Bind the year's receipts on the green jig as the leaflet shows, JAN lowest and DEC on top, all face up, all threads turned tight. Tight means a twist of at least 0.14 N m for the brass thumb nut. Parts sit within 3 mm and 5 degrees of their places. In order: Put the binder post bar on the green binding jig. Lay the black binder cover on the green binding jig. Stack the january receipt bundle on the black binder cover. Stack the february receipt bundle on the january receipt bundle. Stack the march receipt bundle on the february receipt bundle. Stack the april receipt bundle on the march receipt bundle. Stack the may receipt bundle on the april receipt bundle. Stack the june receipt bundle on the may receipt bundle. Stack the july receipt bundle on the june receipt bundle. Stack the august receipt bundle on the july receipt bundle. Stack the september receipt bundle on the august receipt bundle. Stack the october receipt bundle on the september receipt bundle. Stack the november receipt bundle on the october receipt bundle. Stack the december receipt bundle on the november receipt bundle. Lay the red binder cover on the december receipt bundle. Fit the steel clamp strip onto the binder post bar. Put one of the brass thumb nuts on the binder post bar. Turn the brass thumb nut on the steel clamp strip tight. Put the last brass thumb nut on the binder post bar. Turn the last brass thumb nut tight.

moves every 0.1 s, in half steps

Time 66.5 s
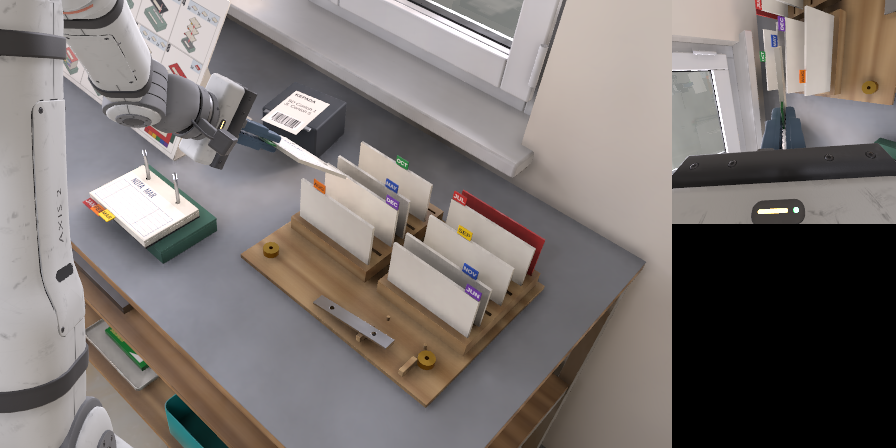C544 R486654444568558544462580453004e448545360

R396526514525492481500
R396530512527492481500
R396530512527492481500
R396532508527492481500
R396530506529492481500
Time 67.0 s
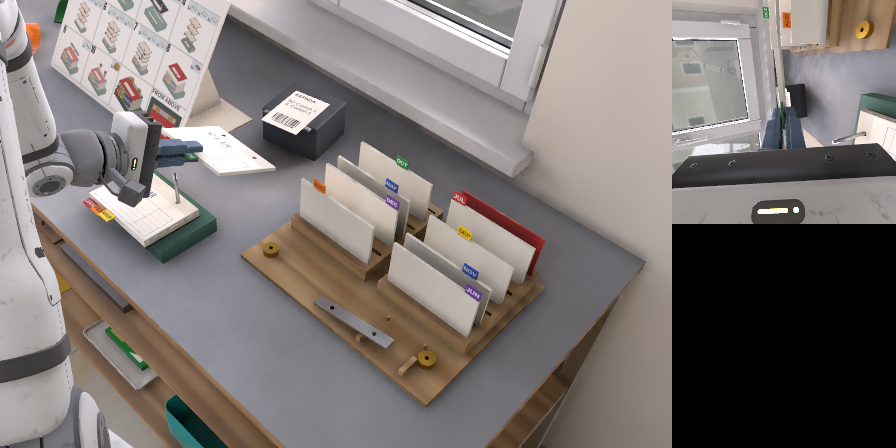C544 R458662447573532561481594473004e429557373

R396532504529492481500
R396532504529492481500
R402532502527492481500
R414532501525492483500
R438532500518494487500
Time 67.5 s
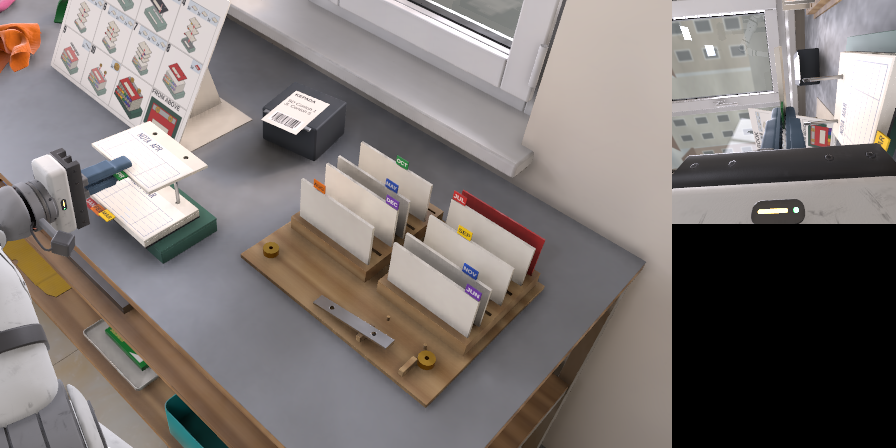C544 R432671447571503571498600497004e405577382

R464530501510496492500
R484524501504498496500
R496520500
R500512500
hold
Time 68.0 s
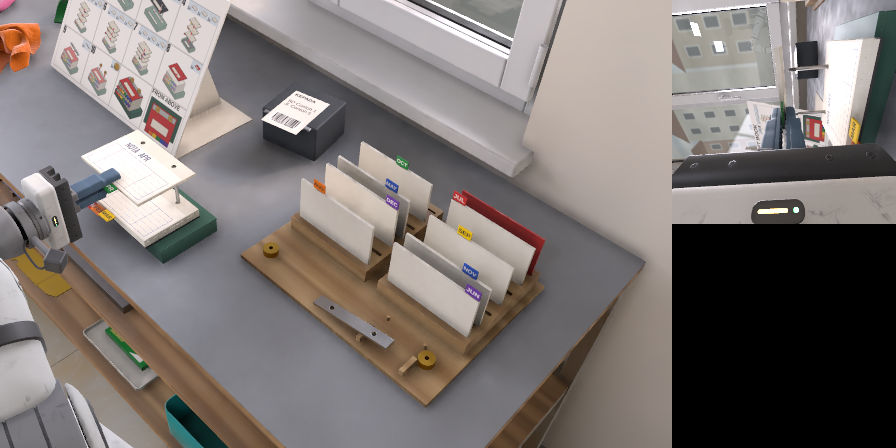C544 R429676448570500572501600500004e400586385

hold
R500506498502500500500
R500514498
R500520500
R500522500
R500520500
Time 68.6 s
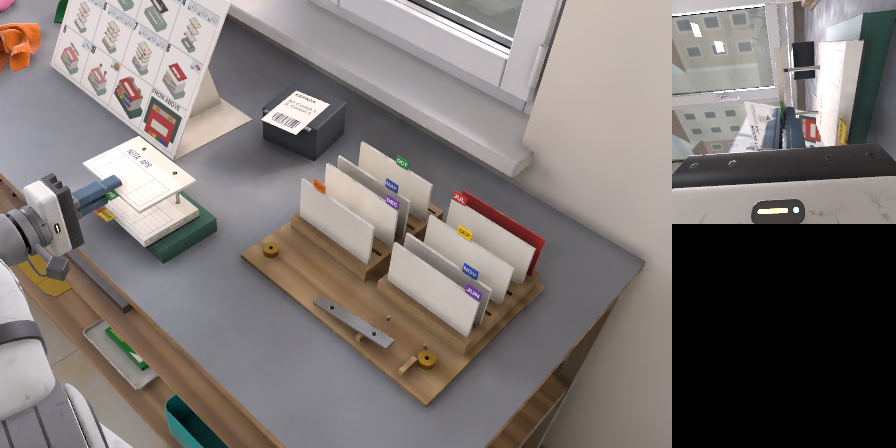C544 R429680447570499572501600501004e399590386

R500518500
hold
hold
hold
R500506500496500504500
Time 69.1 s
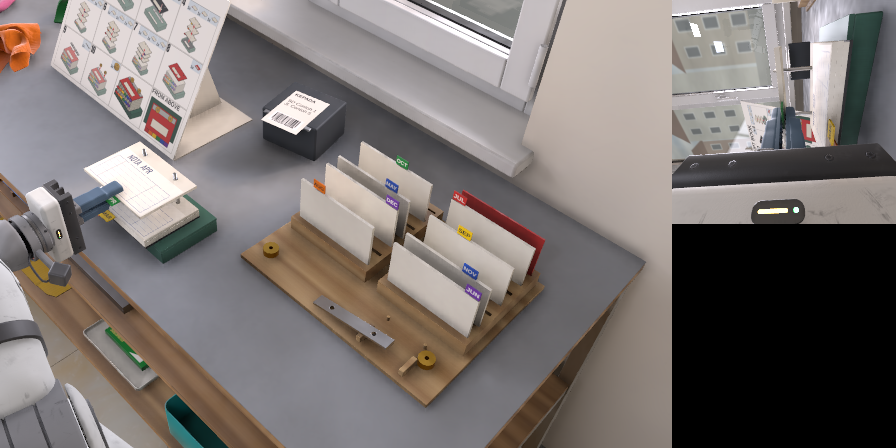C544 R429682447570499572501600501004e398592387

R500516500492500506500
R500522500488500510500
R500526500486500513500
R502526500488500512500
R502522500492500508510
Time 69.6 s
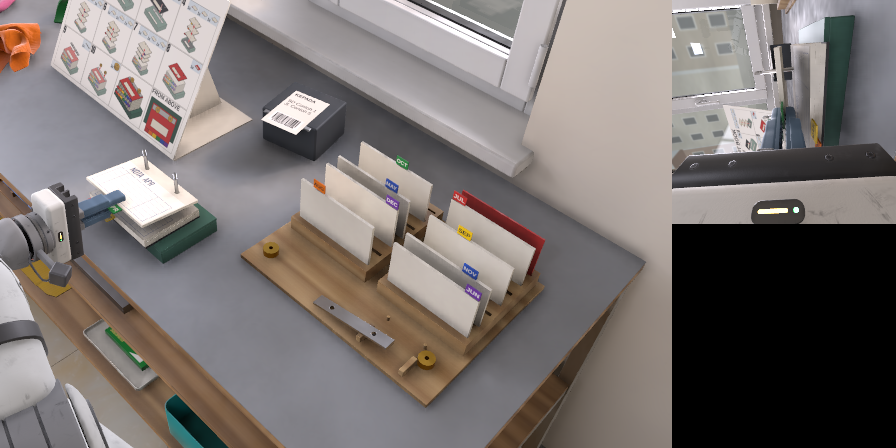C544 R429688448569512571492599491004e399590387

R500512500496500504509
R500502500
hold
hold
hold
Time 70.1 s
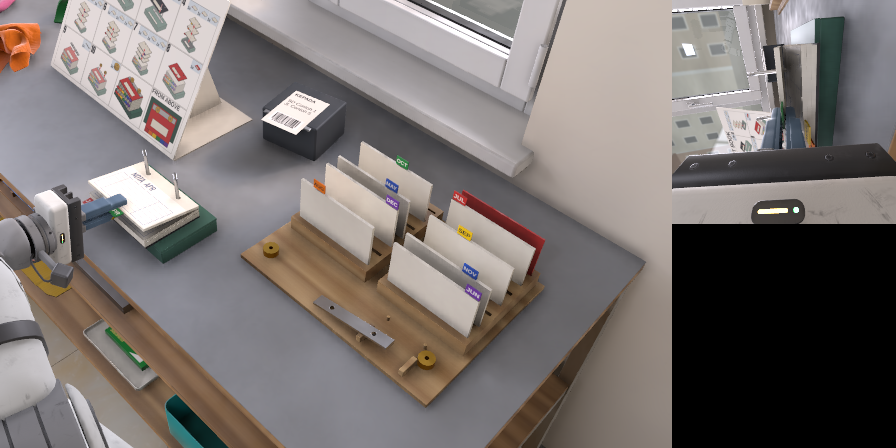C544 R429689448569515571490599489005e400590387

hold
hold
hold
R485496485
R471494469
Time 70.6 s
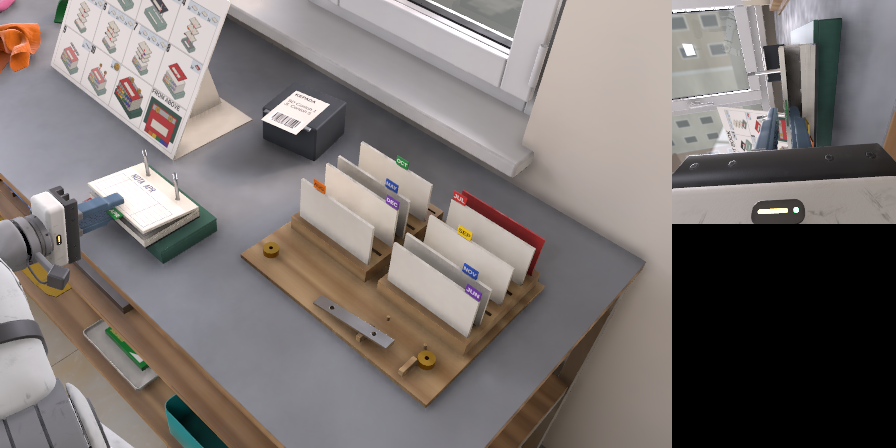C544 R427689446569515571490599489013e399590386

R465492465
R473490471
R495488482496502502500
R518482493488504506503
R546474506480504513500
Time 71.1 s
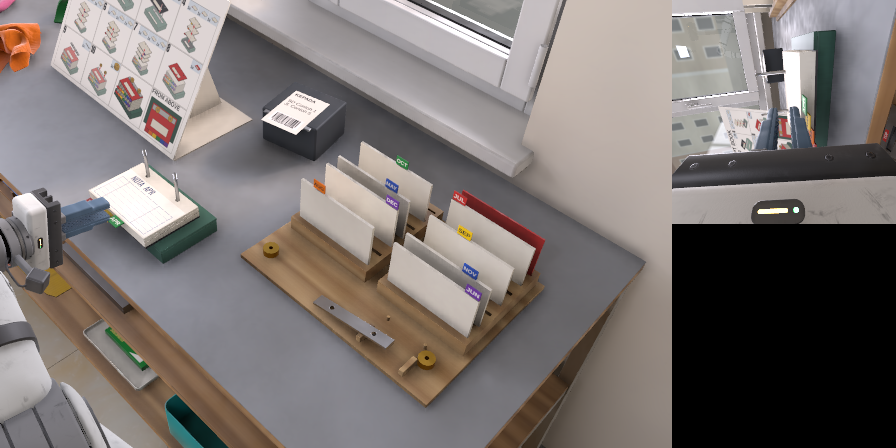C544 R425685441570521569486598484016e396585381

R567466514475506519500
R581462519471508521500
R585462521469506521500
R587464521469506521500
R587464521469506521500
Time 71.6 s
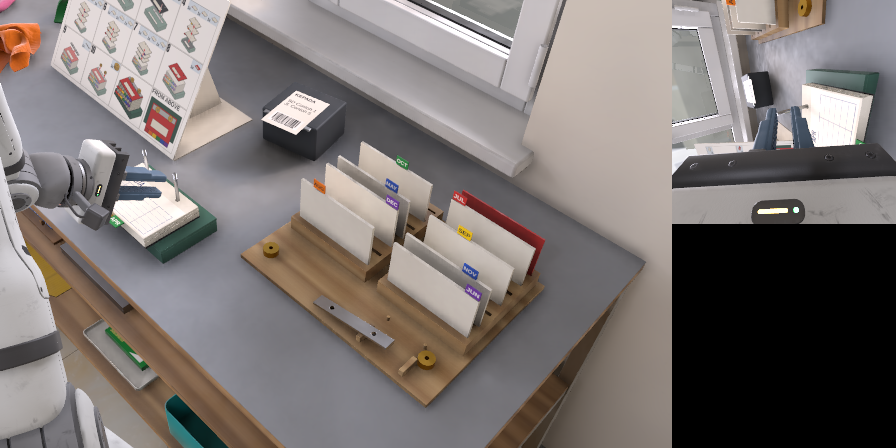C544 R448676446566551555467585460016e420563377

R589468521469506523500
R593472521469506525500
R597478518471506525500
R599482518473504525500
R601488518475504527500
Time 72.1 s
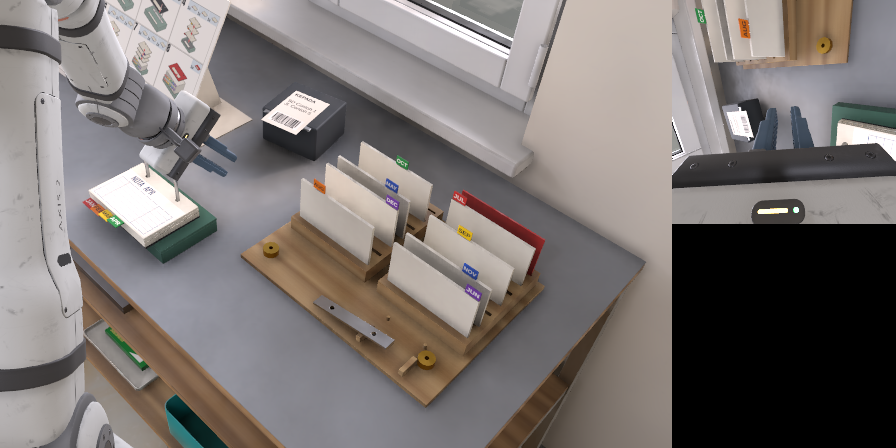C544 R473670451553578534447562442016e443553372

R605492516475504527500
R605496514477502527500
R605498512477502527500
R604500508479502529500
R602502506481500531500
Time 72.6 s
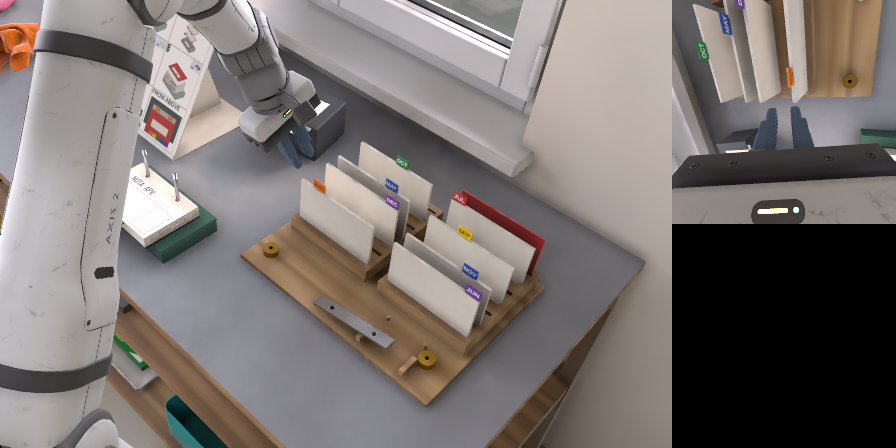C544 R501670454530594514432532434016e462556374

R602502504481496533500
R598502502483494533500
R586502503485496531500
R570502501489496526500
R548506500493496518500
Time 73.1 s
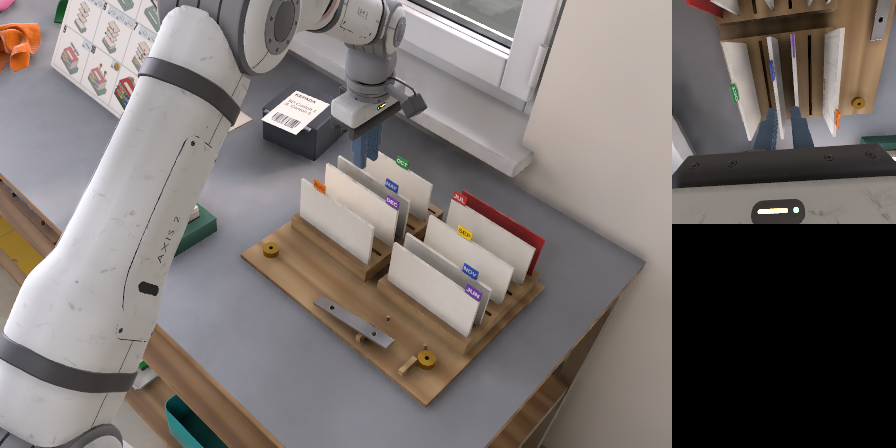C544 R524670455503600502430503428016e482569379

R530508499494498510500
R512506500
hold
hold
hold
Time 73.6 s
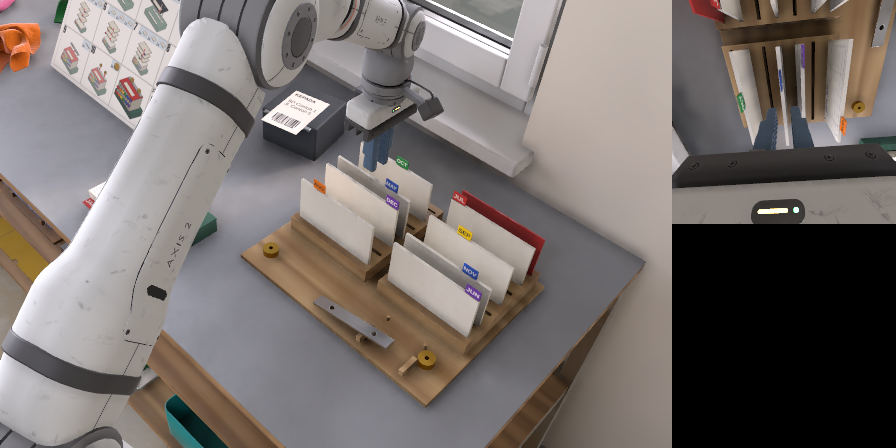C544 R526671455500600500430500428016e486573381

R500512500500498500500
R500526500
R500540500
R500544500
R500538500
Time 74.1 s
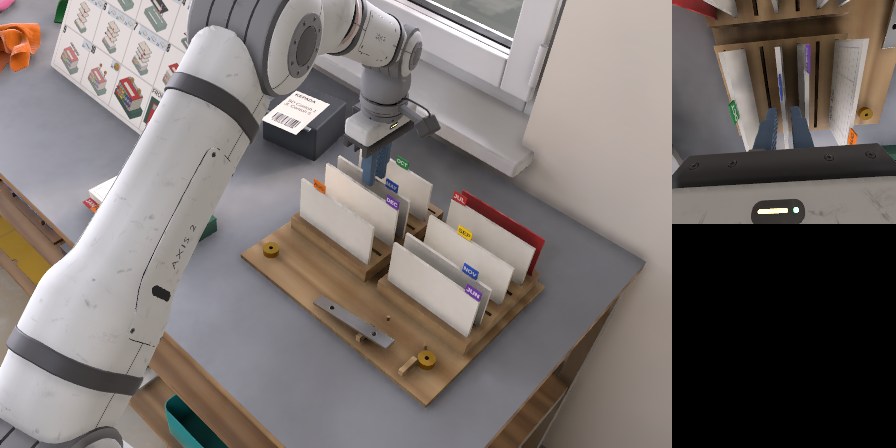C544 R526680455500600500431500428016e487576383

R500526500
hold
R500502500
hold
R500500500500500500484
hold
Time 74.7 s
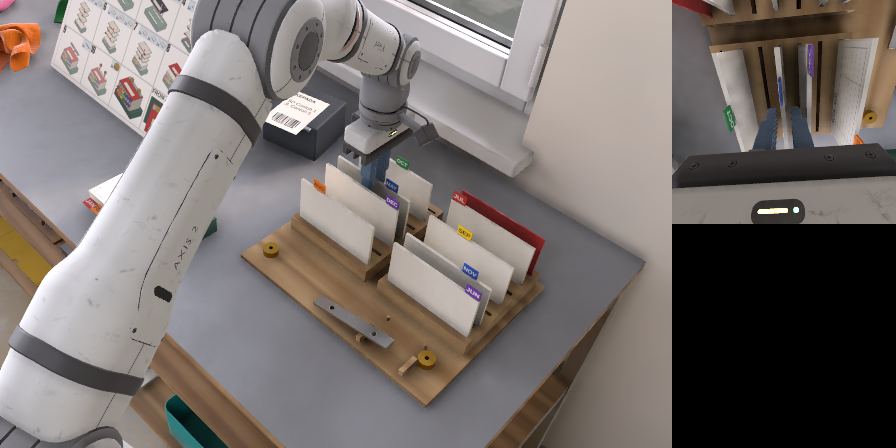C544 R526682455500600500431500428016e488578384

hold
hold
hold
hold
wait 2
R500478500
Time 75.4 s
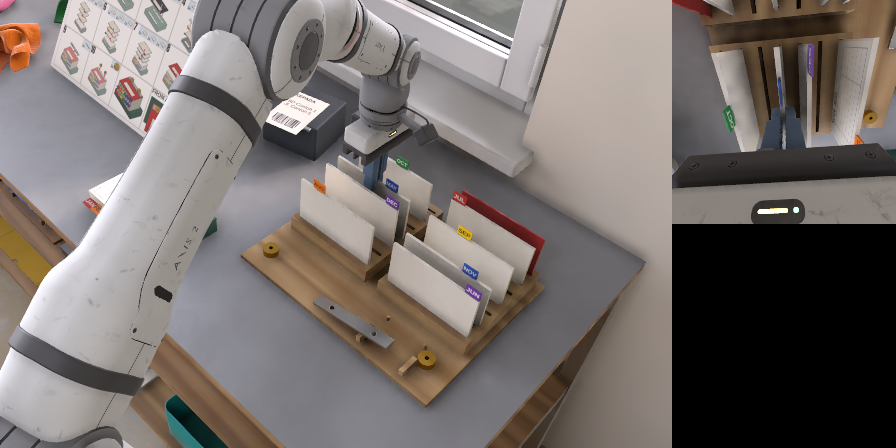C544 R526682455500600500431500428004e488578384

R500456500
R500446498
R498452500500500498500
R484460507504500492500
R471468515509500486500
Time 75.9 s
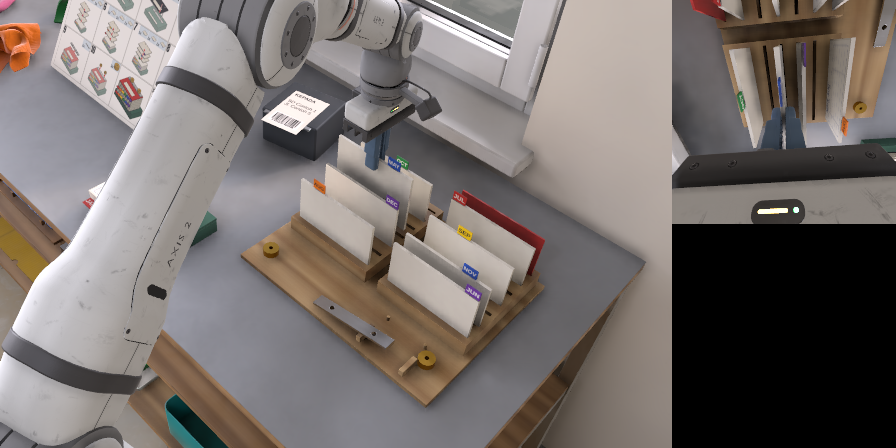C544 R525671455502600501431502428004e485572381

R455472522513500477500
R443474526517500471500
R435472526519500469500
R433468527519500469500
R433468525519500469500
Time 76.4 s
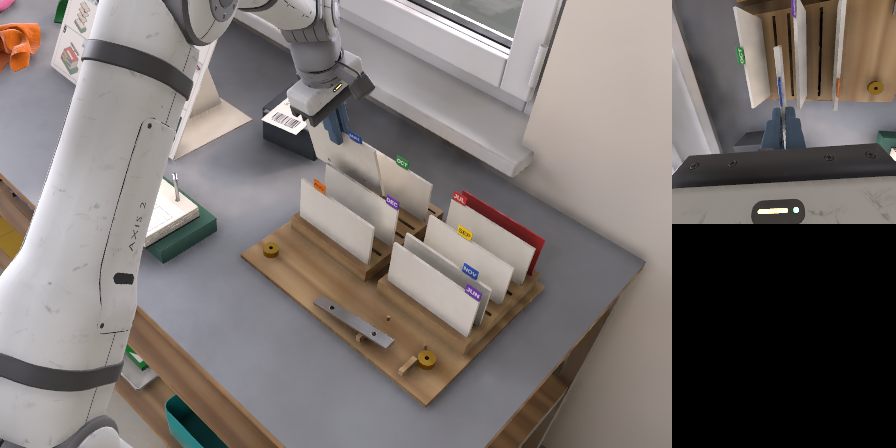C544 R511664462527595516435530430004e470561377

R427466523521500469500
R423466517521498471500
R418470511523498471500
R414484503523498471500
R410496497525498473500
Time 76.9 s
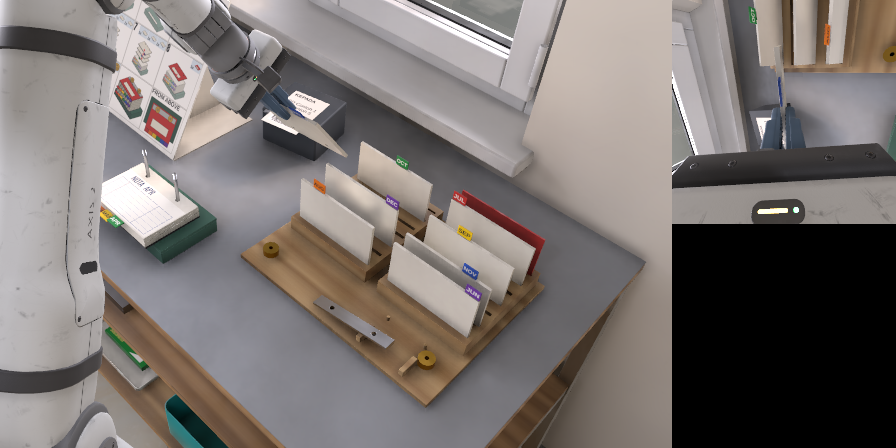C544 R490656466552579534449560439004e453554372

R408508491525498473500
R407518487527498475500
R407526483529498475500
R411528477529498477500
R415526473529496479500
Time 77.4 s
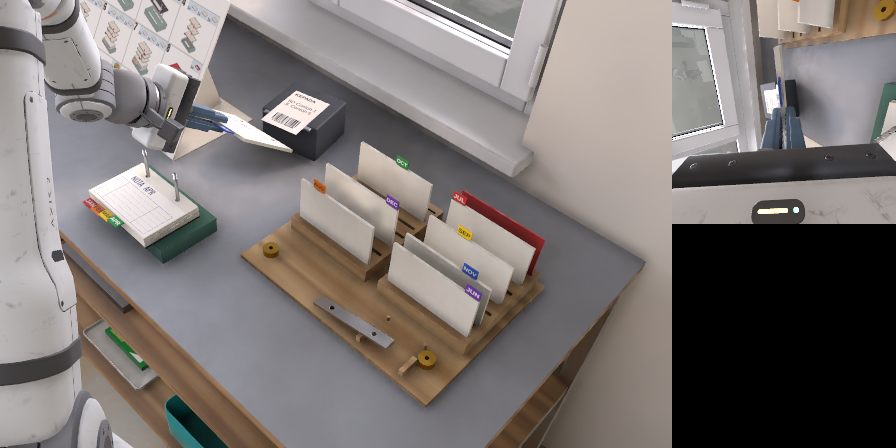C544 R465661462567553552467584456004e436557375

R419526471529494479500
R423526469529494479500
R425524467531494479500
R423522467531494481500
R423522469529494481500
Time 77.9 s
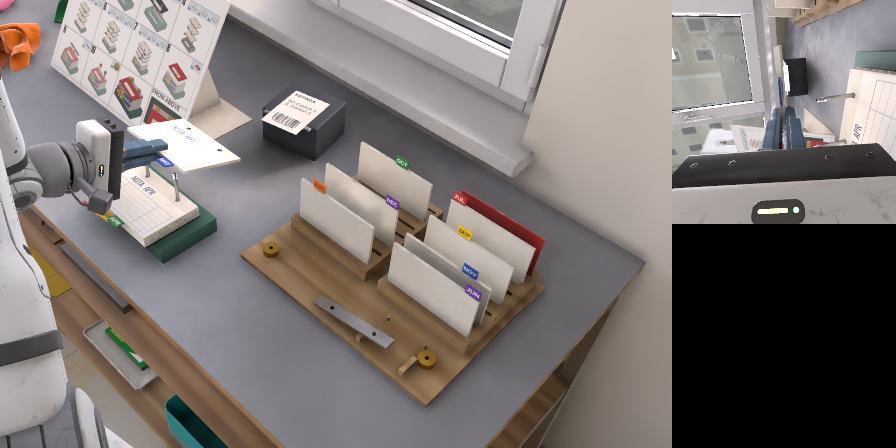C544 R444667454570523567487597481004e417568380

R429522471527496481500
R439522474525496483500
R455520482518496487500
R472520489512498492500
R486520495
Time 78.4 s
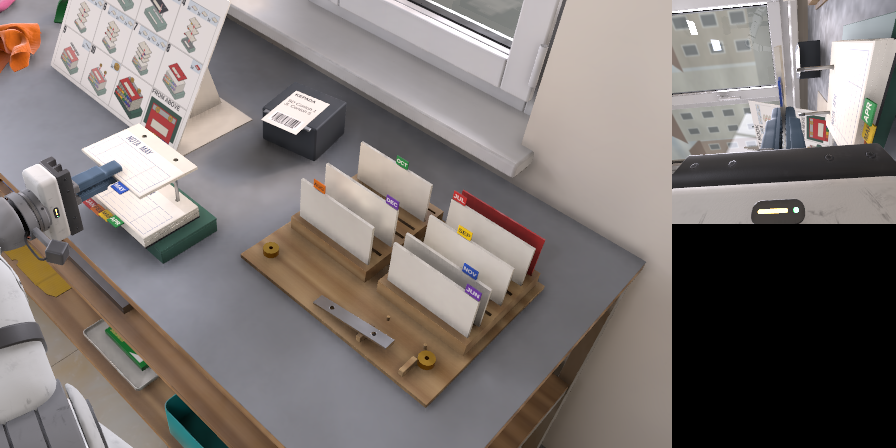C544 R429673448569500572500600500004e401583384

R496518498
R500510500500500500500
hold
hold
hold
R502508500
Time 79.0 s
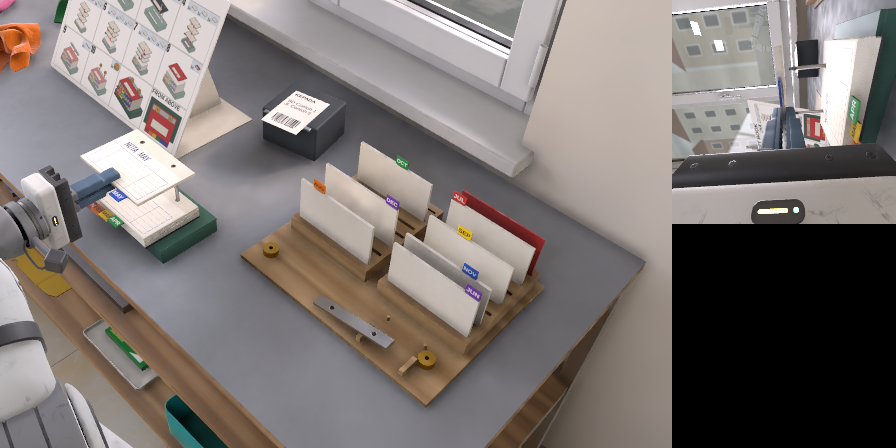C544 R429676448569499572501600500004e400586385

R502516500
R500522500
R500522500
R500520500
R500516500
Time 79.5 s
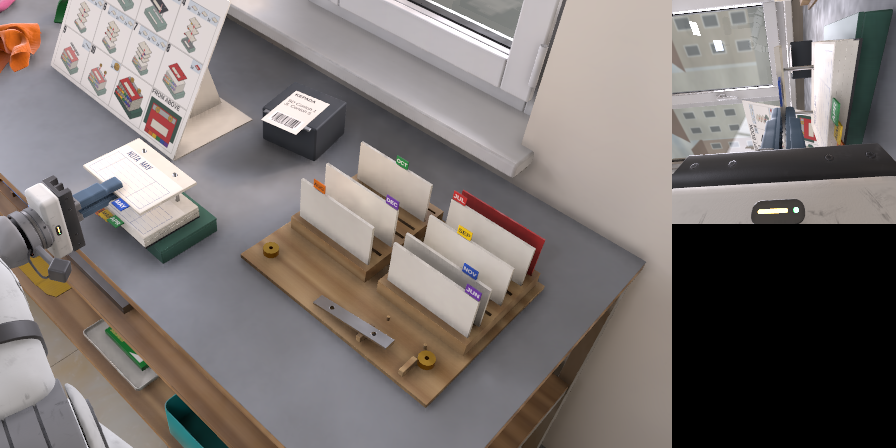C544 R429681448569499572501600500004e399591387

R500510500
hold
hold
R500504500496500502500
R500512500492500506500
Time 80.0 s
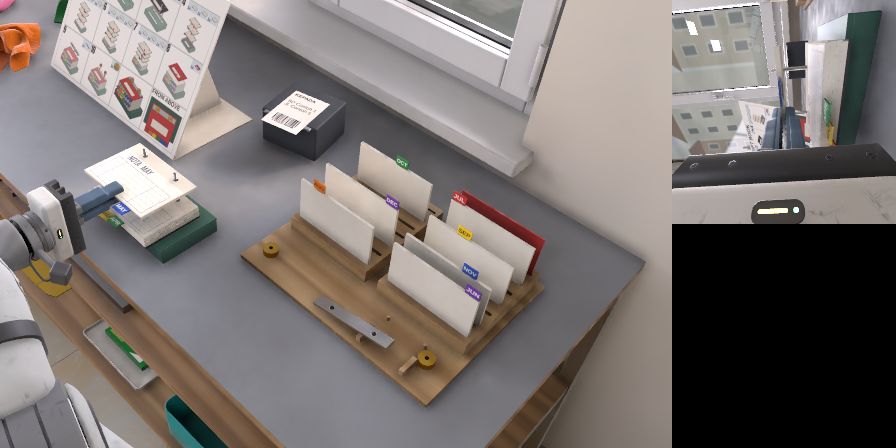C544 R429683448569501572500600499004e399592387

R500518500490500510500
R500522500487500515500
R500522500488500512500
R502518500492500508510
R500510500496500504509
